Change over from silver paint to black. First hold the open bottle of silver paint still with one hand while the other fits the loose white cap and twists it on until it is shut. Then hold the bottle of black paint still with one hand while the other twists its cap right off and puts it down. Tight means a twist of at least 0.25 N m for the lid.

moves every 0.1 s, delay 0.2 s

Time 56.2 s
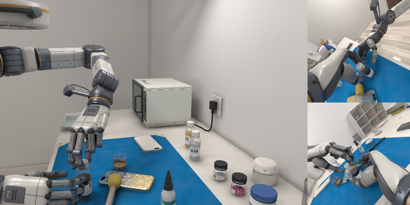C513 R453576384557526578581496442050t515514624i521579625m504579625r488580621l472582609e340577351 L458568391497598482517518597047t515485625i524422625m506422625r490459560l479461554e446509485

hold
L501499500r500500502l500500502
L500498499502500500500l500500502
L499497498506500499500
L499497498509500499500l501500502
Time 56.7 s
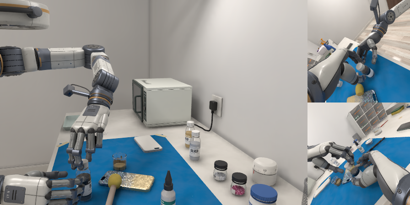C513 R453576384557526578581496442050t515514624i521579625m504579625r488580621l472582609e340577351 L458568391497598483517517597047t515485625i524423625m506422625r490460565l478461558e446509484

L499496498509500499500
L500497498508510498500
L500498499504527498500e511512480
L500499500501541500500
L500501501500548501500
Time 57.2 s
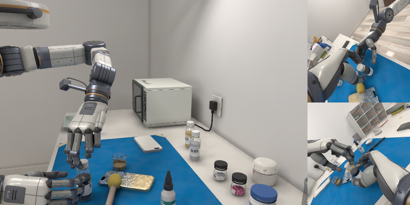C513 R453576384557526578581496442050t515514624i521579625m504579625r488580621l472582609e340577351 L458566391500600497528503596047t515485625i524423625m506422625r491460566l479461560e450507477

L500500499500551500500
L499500499500551500500
L500500500500551500500e508500451
L500500501500551499500e504494450
L500499500500551499500
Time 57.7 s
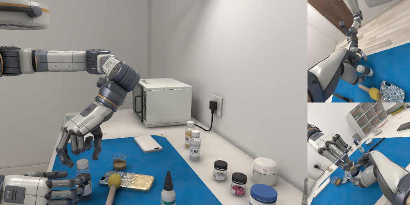C513 R453576384557526578581496442050t515514624i521579625m504579625r488580621l472582609e340577351 L457566391496600499593504538047t515485625i524422625m507422625r491460566l479461560e457512454

L500500500500551500500e496496457
L500501500501552500500e493490461
L500500500501552499500e492485467
L500499500500551499500e492481475
L500500500500550500500e493482481
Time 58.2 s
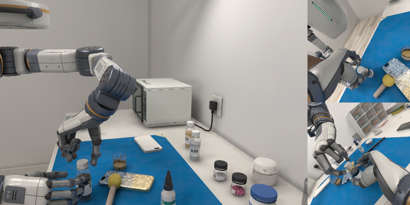C513 R453576384557526578581496442050t515514624i521579625m504579625r488580621l472582609e340577351 L457567391497600501588504453047t515485625i524422625m507422625r491460566l479461560e455509435

L500500500500544500500
L500500500500525500500
L500500500500508500500
hold
hold
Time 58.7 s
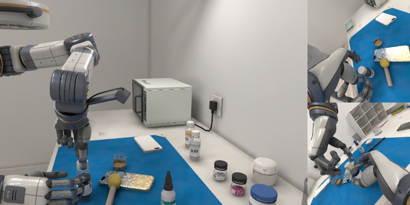C513 R453576384557526578581496442050t515514624i521579625m504579625r488580621l472582609e340577351 L458566391499600503528503404047t515485625i524422625m507422625r491460566l479461560e452502426

R506503506t500505500i500495500m500496500r500495500l500496500 L500502497t500494500i500505500m500505500
R511506511 L500504494
R512506511i500495500m500496500r500495500l500496500 L500504496i500505500m500505500
R509503508t500504500i500495500m500496500r500495500l500496500 L500503499t500495500i500505500m500505500
R505501505i500495500m500496500r500495500l500496500 Lt500495500i500505500m500505500
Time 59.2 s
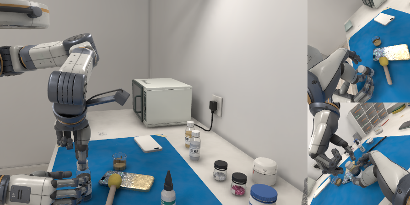C513 R456578387557526578581496442042t515518624i521575625m504576625r488575621l472578609e343577354 L458567389499600503528503404038t515480625i523427625m506427625r491460566l479461560e452503425

Rt500503500i500495500m500496500r500495500l500496500 Lt500495500i500505500m500505500
Rt500504500i500495500m500496500r500495500l500496500 Lt500494500i500505500m500505500
Ri500495500m500496500r500495500l500495500 Lt500494500i500505500m500505500
Rt500501500i500499500m500496500r500495500l500495500 Lt500494500i500505500m500505500
Rt500499500m500496500r500495500l500495500 Lt500498499i500501499m500501499
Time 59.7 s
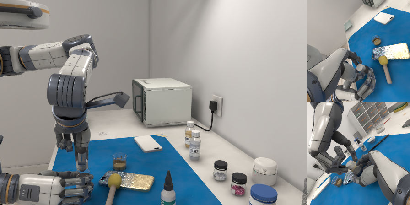C513 R458578389557526578581496442033t515522624i521569626m504571625r488569621l472573609e344578356 L458568389499600503528503404026t515474625i524433625m506433625r491460566l479461560e452503425

R500501500t500507499i500495499m500499500r500499500l500495500 Lt501487496i499506498m500506497r500499499l500500499
R500502500t501520495i499489497m500497499r500498499 Lt502475491i498511496m499511495r500500497l500500497
Rt502532490i499483495m500495498r500497499 Lt503468486i498515495m499515493
Rt502533488i499483494m500493497 Lt503469487i498515495r500500497l501500497
Rt502533488i499482494m500492497l500499500 Li498515495m500515494r500500497l501500497
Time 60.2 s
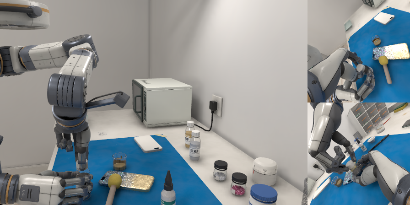C513 R458579389557526578581496442030t516523624i521567625m504568625r488565622l472565610e344578356 L458568389499600503528503404020t515470624i524436625m506435625r491460565l479461559e452503425

L500499500
Rr501496499 L500499500500497500500i497515495r499500497l500500498
L500499500500483500500m499515493r499500497l500500498e500499501
L500499501500467500500
L500499501500459500500r500499498l500499498
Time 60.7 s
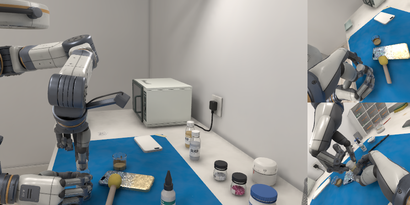C513 R458579389557526578581496442027t516525624i520567625m504567625r487565621l472564609e344578356 L458568389499600503530503405018t516469624i524437625m507436625r491460560l479461555e452504425

L500499500500461501500
L500499499499474501500t512470488i498512496m499517493
L500499499499487500500t515470487m498518492r500499499l500499499
L499499500499493500500t517470487e501496505
L499499500500494500500
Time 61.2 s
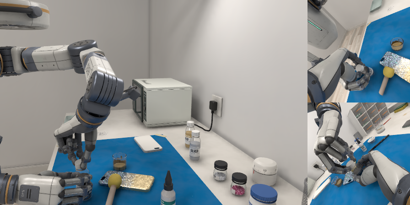C513 R458578389557525578582495442028t515525624i521567625m504568625r488566622l472564609e344577355 L458568389497600502580504440016t506468623i524440624m508435625r490459558l479460552e454507430

L500499500500494500500t517469487r500499499l500499499
L500499500500493500500
L500499500500493500500t511469487i497515495m500516493r499499499
L500499500500495500500t503470487i497516494m501513494r499499499
L500499501500497500500t500473489i497515494m501510495
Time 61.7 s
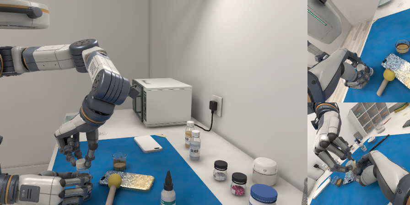C513 R458579389557526578582496442027t515525624i521567625m504568625r488565622l472564609e344578355 L458568389497600502586504449017t519469624i524437625m505438625r490458556l478458551e454506431

Lt498475490r500499500
Lt498473489
Lt499470487i498517494m500512494
L500499500500496500500t499470487
L501499501500478500500
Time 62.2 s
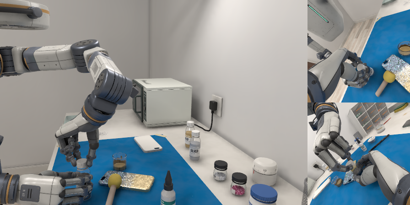C513 R458579389557526578581496442027t515525624i521567625m504568625r488565622l472564609e344578356 L458568389497600502589504454017t521469624i523436625m506438625r490457556l478458551e454506432

L501499501499457500500t499470487m500513494e506500536
L500499501499448500500
L500499501500445501500e501494552
L500499501500444501500
L500499501500444500500
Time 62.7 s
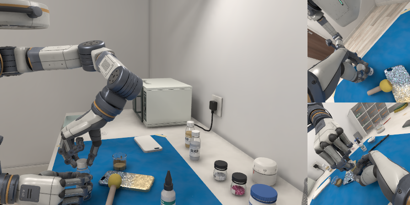C513 R458579389557526578581496442027t515525624i521567625m504568625r488565622l472564609e344578355 L458568390497600500599503514017t516469624i525437625m506436625r490457556l478458551e457506450

L500499501499445500500t503471488m499516493e488492551
L500499501499447500500
L499499501499454500500
L499499500499463500500e489485519
L500499499499468500500
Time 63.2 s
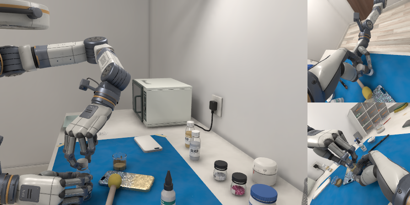C513 R458579389557526578581496442027t516525624i520567625m504568625r488565622l472564609e344578355 L458568390499600498549502587017t515468624i525437625m505436625r490457556l478458551e452502471

L500499499499470500500
L500499500500474501500
L499499500500477501500e497487497
L499500500500478500500e499498502
L500500500500478500500e501509504
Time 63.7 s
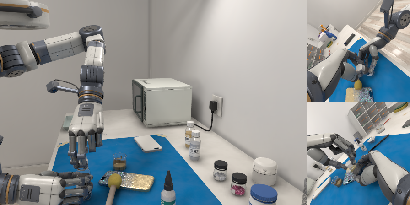C513 R458579389557526578581496442027t516525624i520567625m504568625r488565621l472564609e344578355 L458568390500600497488503599017t515468624i525437625m505436625r490457556l478458551e447491477

L500500500500474501500e503517505
L501500500500466500500e507524498
L501499500500460500500
L501499500499454500500
L501499499499448500500
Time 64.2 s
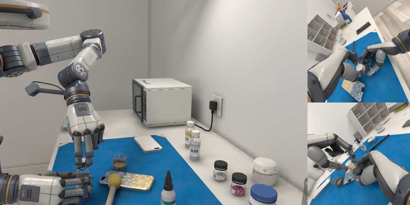C513 R458579389557526578581496442027t516525624i520567625m504568625r488565622l472564609e344578355 L457567390502600498447503585017t515468624i525437625m505436625r490457556l478458551e449498477

L500499499500445500500
L500499500500444500500e509499438
L501499500500444500500
L501499500501445500500t504472488i496517493m501516492e498498447
Rt501531489i500481494r500495498 L500499500501446500500e491484451
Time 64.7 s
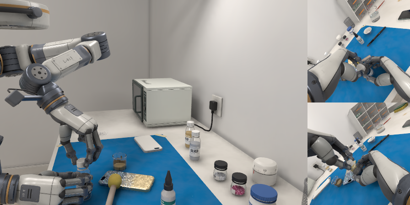C513 R458579389557526578581496442027t516525624i520567625m504568625r488565621l472564609e344578356 L457567389503600499400503496017t515468624i525437625m505436625r490457556l478458551e456500447

L500499500501447500500e486475456
L500497500500464500500e489482474
L500496500499485500500
Rr500496499 L500494501t503470488i496516494m499514493
L500491500500500500500
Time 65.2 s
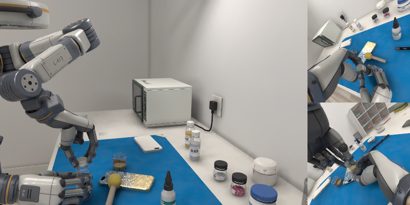C513 R458579389557526578581496442027t516525624i521567625m504568625r488565621l472564609e344578356 L457567389502600503434504425017t516469624i524438625m507437625r490457556l478458551e451493429

L500493500
hold
hold
L497500509500503500500
L494499520500505500500
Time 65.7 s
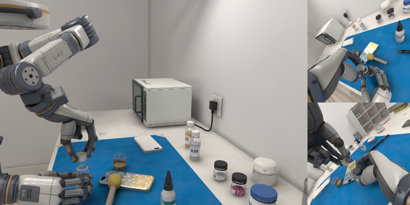C513 R458579389557526578581496442027t516525624i521567625m504568625r487565621l472564609e344578356 L457563389502600503436504423018t516470624i522437625m507437624r490457556l478458551e451491430

L490499535500506500500
L487502544500506500500e503492538
L486512545500506500500
L488522538501506500500
L492536526501506501500
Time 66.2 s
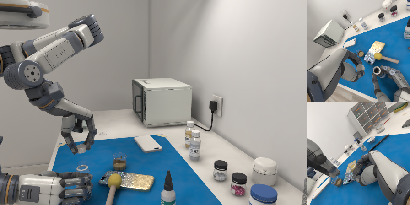C513 R458579389557526578581496442027t516525624i521567625m504568625r487565621l472564609e344578355 L453564403503600502430503429018t516470624i522437625m507437624r490457556l478458551e452488442

L497546514501506500500
L499545506501505500500e508533496
L500538502500505500500t502469487i499516494m499513494e506536500
L500524501500503500500e503528502
L500512500e502516504
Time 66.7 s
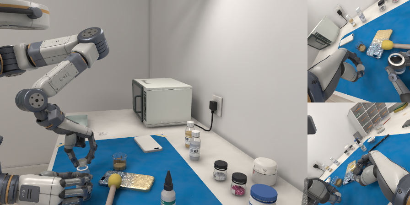C513 R458579389557526578581496442027t516525624i521567625m504568625r487565621l472564609e344578356 L449583416503600502422504437018t516470624i522437625m507437624r490457556l478458551e456500448

hold
L500502501500500500500
hold
hold
Rt500516496i500491498m500496499r500498499 Lt502484495i498508497m500508497
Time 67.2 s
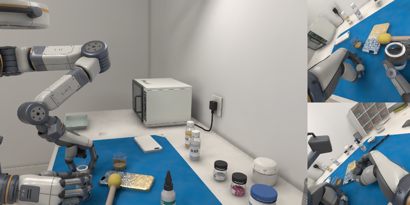C513 R458579389557526578581496442027t516525624i521567625m504568625r487565621l472564609e344578356 L449589416503600502421503439018t514469624i524437625m506436625r490457556l478458551e457508449

Rt501500500i500499500m500499500r500499500 Lt499500500i500501500m500501500
Rt500498500i500502500m500502500r500502500l500502500 Lt500502500i500498500m500498500
Rt500497500i500504500m500504500r500504500l500505500 L500502500t500504500i500496500m500496500
Rt499491500i500511500m500510500r500513500l501513500 Lt500512500i500490500m500490500r500501502l500501501
Rt499489499i499512499m500512500l500514500 Lt501517500i500485500m500485500r500503503l501503503
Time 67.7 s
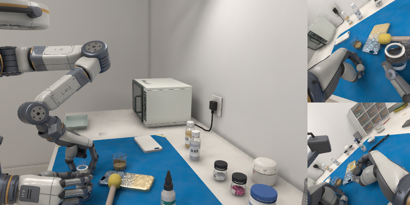C513 R458579389557526578581496442032t516522624i522569626m504569625r487566621l472565610e344578356 L450589416503600502421503439021t514471624i525435625m506434625r490457556l478458551e457508450

Rt499493500i499507500m500507500r500510500l500512500 Lt501519500i499489500m500489500r500501505l500501504
Rt500498500 Lt501517500i499495500m500496500r500501504l500501503
Rt500501500 Lt501513500i499500500m500501500l501501506
Lt501510501i500501500r500500502
Rt500501500 Lt500507501r500500502
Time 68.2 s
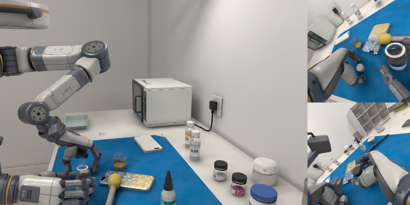C513 R458579389557526578581496442051t515513624i521579626m504580625r487580621l472581610e344578356 L450589416503600502421503439051t515487623i524421625m506421625r490459561l478460556e457508450

Lt500505501r500500502
L499499500t500503501r500500502
L499494500t500501501r500500502
L500483499501502499500t500497501r500500502
L500471498502504498500t500493500
L500462497502506497500
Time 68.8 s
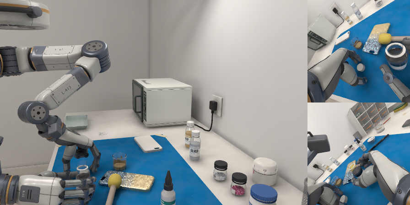C513 R458579389557526578581496442050t515514624i521579626m504580625r487580621l472581610e344578356 L449587416503600502420503440055t516492625i524422625m506422625r490459565l479461559e457506450

L500455496502507497500t499495499e495471505
L502457489502506497500e494470498
L506464479502506497500e492469486
L510475470503506497500e492474476
L512486464502507497500e493485470
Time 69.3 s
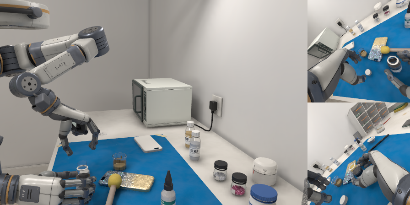C513 R458579389557526578581496442050t515514624i521579626m504580625r487580621l472581610e344578356 L451566412509600505415510449048t515484624i524422625m506422625r490459565l479461559e454491449

L512495462502507496500
L511500464501507496500
L509503472501506496500
L506503480501506496500
L503502488501505497500
